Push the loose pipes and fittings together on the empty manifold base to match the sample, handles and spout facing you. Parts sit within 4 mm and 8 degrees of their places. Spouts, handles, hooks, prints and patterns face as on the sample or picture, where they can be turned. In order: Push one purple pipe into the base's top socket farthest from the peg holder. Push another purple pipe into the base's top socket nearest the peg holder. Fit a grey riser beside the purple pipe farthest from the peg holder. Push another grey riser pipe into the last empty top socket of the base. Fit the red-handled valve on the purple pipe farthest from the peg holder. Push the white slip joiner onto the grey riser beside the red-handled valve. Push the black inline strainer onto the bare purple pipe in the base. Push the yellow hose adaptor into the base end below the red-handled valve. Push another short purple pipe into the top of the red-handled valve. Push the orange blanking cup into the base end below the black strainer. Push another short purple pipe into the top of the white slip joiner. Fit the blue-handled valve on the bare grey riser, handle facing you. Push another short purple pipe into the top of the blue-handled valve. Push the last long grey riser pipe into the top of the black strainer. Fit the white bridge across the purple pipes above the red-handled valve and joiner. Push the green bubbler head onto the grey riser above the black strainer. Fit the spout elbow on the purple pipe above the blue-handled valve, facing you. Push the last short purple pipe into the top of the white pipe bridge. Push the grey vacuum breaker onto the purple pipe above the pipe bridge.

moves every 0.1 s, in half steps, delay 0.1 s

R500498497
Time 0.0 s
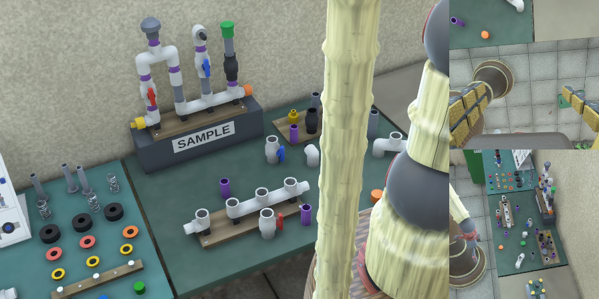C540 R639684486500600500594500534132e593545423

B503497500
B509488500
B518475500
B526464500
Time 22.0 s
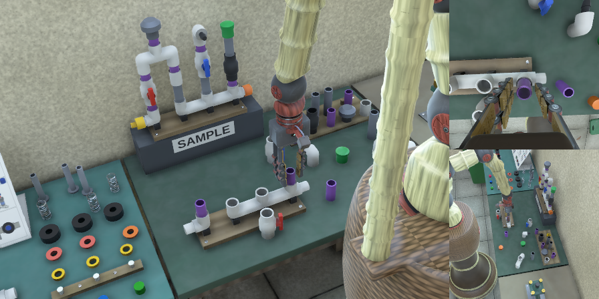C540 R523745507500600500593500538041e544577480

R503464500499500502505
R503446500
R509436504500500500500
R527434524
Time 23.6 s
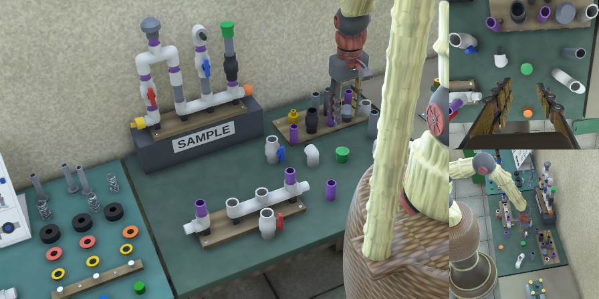C540 R569727549499600499593501537046e578570494

R577512572
R572516568
R569520566501502498500
R562532558
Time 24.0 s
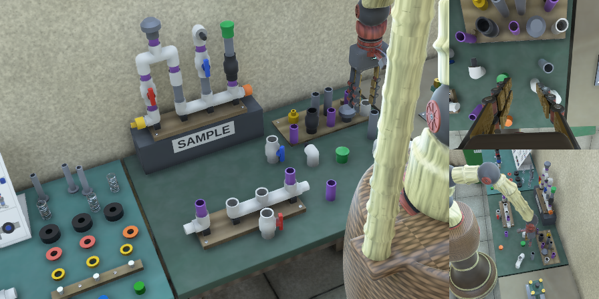C540 R584731564500600499593501537046e586577503

R553538550
R536544533
R519542518
R507528505
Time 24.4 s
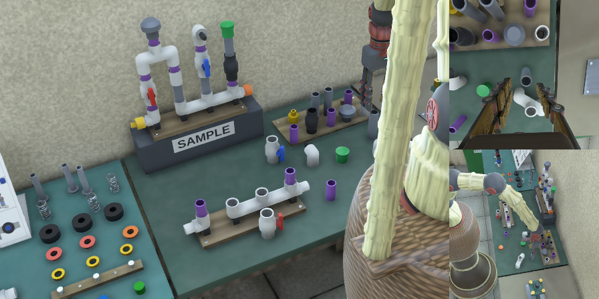C540 R592739571500600499593501536046e591586510

hold
R500500497
hold
hold
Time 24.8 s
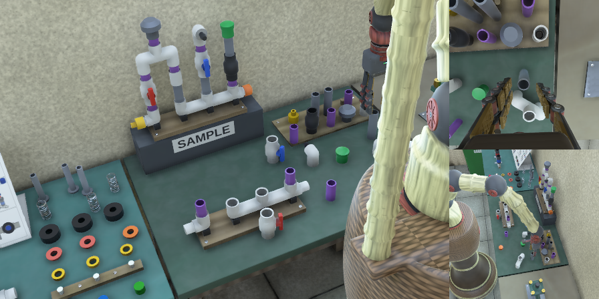C540 R593741572500600500593500536046e591587510

hold
R497498498
hold
hold
R500498497
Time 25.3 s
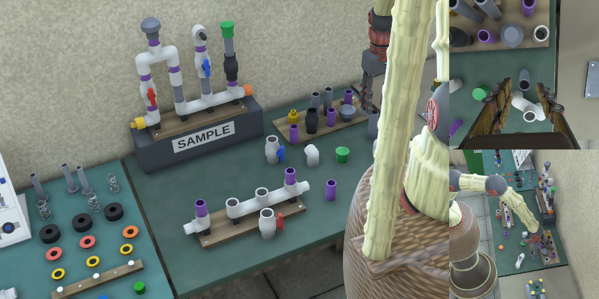C540 R592741572500600500593500536046e591587510

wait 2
R500514497
R501530498
R500544497
R501548498500500500487
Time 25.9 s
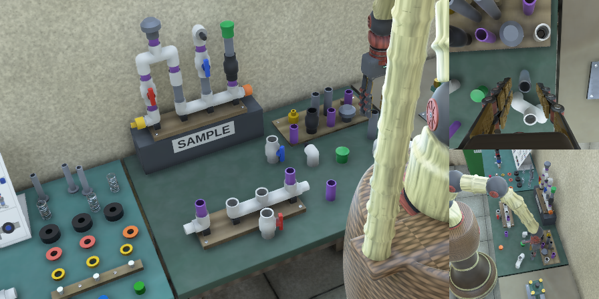C540 R592746572500600499593500536046e591591512

R501546498
R502538497
R501520498
R500506497
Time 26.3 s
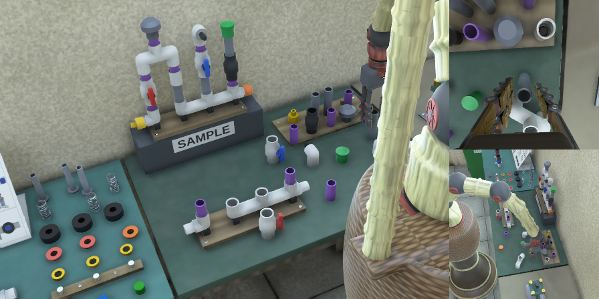C540 R592754571500600499593500536033e591597515

hold
R498498499502500501466
hold
hold
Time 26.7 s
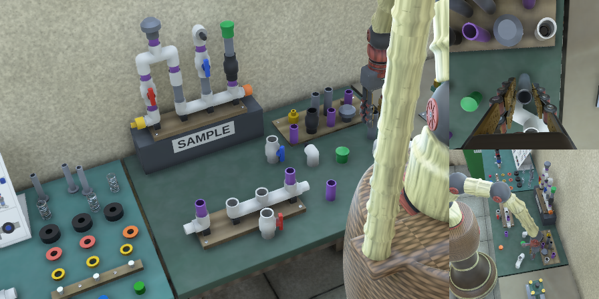C540 R592754572500600500593500536026e591597515

hold
R500498497
hold
R500494497
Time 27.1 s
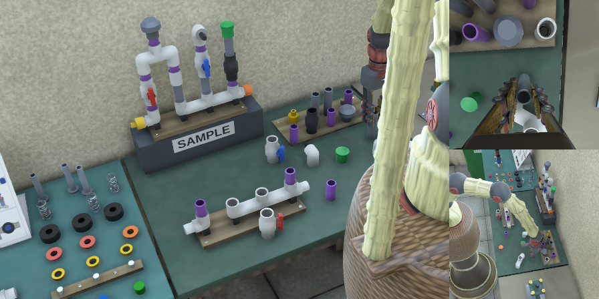C540 R592754572500600500593500536025e591597515

R501480498
R500462497
R491440491
R478426482
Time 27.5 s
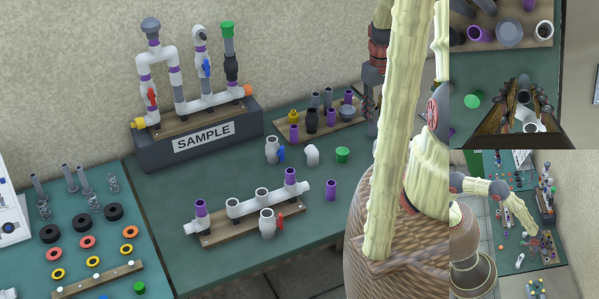C540 R592749571500600500593500536024e591594513

R457424464
R435434446498500499500
R417450434
R412462430
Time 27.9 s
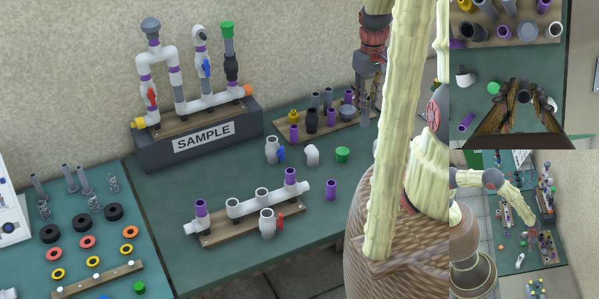C540 R580734562501600501593499536024e584578503

R410472426
R409476428
R409478428499498502500
R410482426
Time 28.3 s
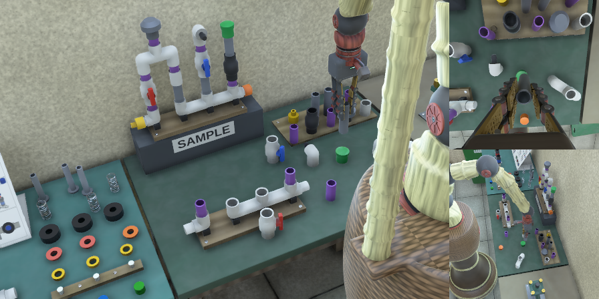C540 R561728548501600500593499537024e573571494

R410482426
R409482428
R409480428
R409482428
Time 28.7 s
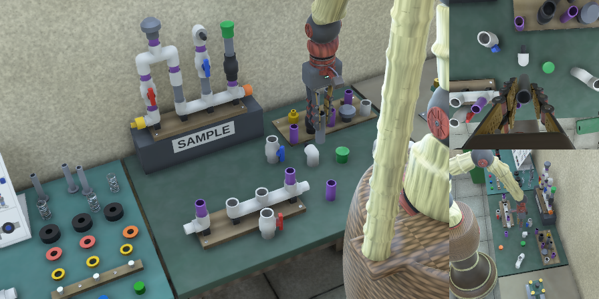C540 R544725536501600500593499537024e565567487

R409482428
R409482428
R409480428
R411480429
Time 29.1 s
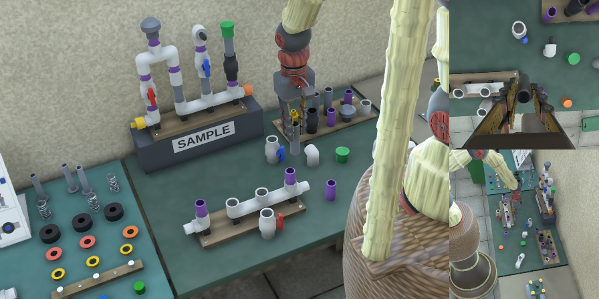C540 R523721520501600501593499537024e553562475

R411480429
R411482429499498502500
R411486429
R414492431
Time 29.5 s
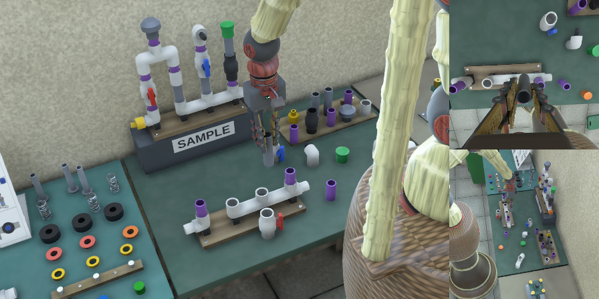C540 R504717506501600501593499538024e544560466

R419502435
R422514440
R434534448
R446550459
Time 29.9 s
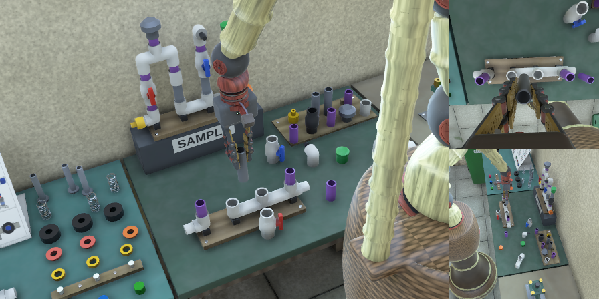C540 R488720494501600500593499538024e535564461

R468558472
R483552486
R496534495
hold
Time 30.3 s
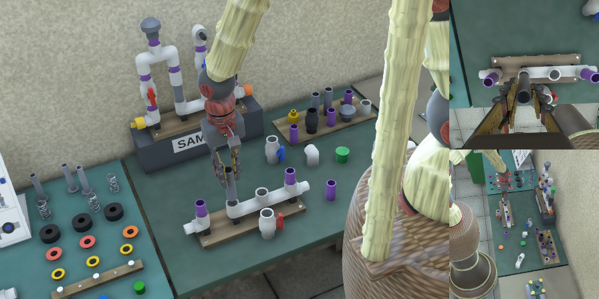C540 R483730490501600500593500538024e528570462

hold
hold
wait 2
R504498501
hold
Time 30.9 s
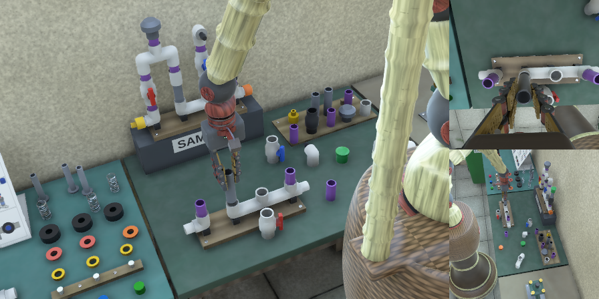C540 R483731490500600500593500538024e528571462

hold
hold
R504508498499500502500
R506516499
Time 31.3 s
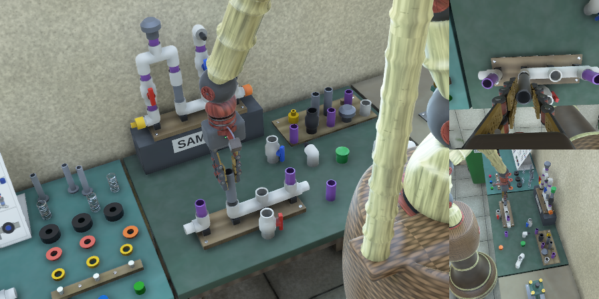C540 R484731491500600500592500538024e528571462

R506520499500500503500
R503520500
R504524498
R504530498
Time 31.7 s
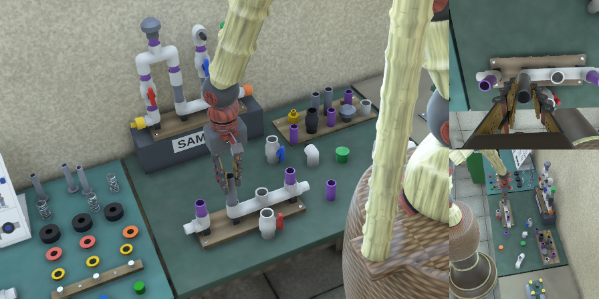C540 R484735491499600500593501538024e527573463

R505536496
R505538496
R505530496
hold
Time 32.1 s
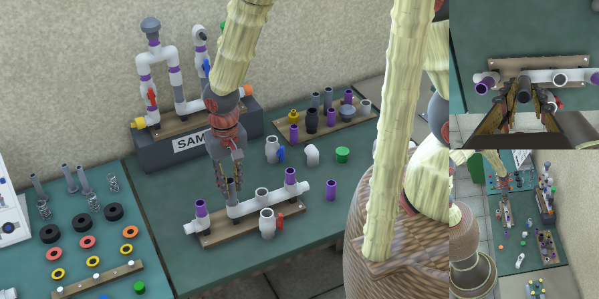C540 R484738491499600500592501538025e525577465

hold
R504510498
R504500498500500500517
R503498500
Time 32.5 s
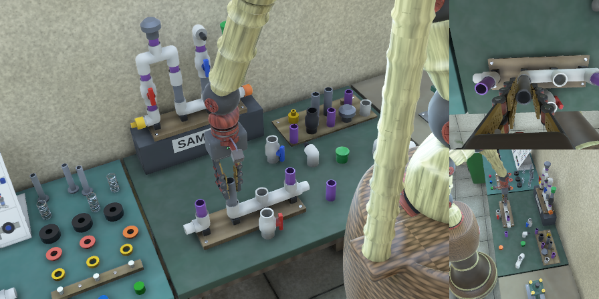C540 R484739491499600500592501538024e525576465

hold
hold
hold
hold
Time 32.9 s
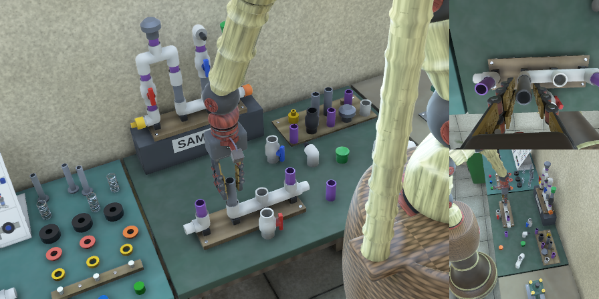C540 R484739491499600500592501538042e525576465

R502496497
R502482497
R504464498
R503446500
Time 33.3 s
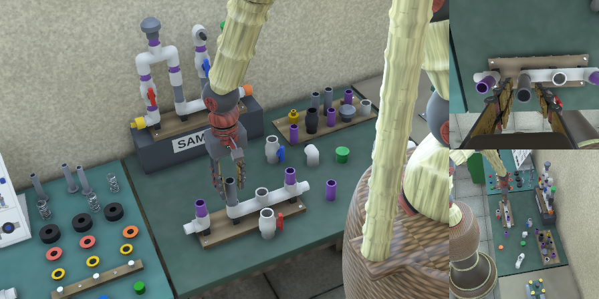C540 R484735490499600500592501538042e526574463

R504436501500502500505
R511430515498506499500
R523430533498510499500
R539444559498514499500
